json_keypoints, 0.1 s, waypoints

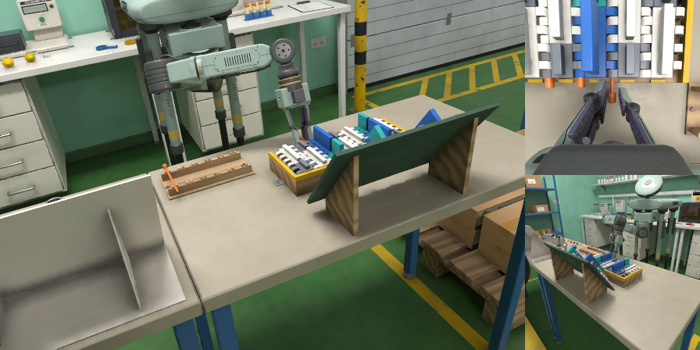R 759 127 902, 34 0 -94, 0 -100 0, 20. Base. Camera 1792 -378 1462, -81 29 -51, 39 91 -10
{"arm": {"points": [718.0, 126.6, 1014.8, 758.7, 146.9, 901.9, 758.7, 106.6, 901.9]}, "base": [0.0, 0.0, 0.000]}

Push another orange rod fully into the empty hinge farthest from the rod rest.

{"arm": {"points": [716.1, 126.9, 1014.8, 757.3, 149.5, 902.2, 757.6, 105.7, 902.1]}, "base": [-0.5, -0.1, 0.000]}
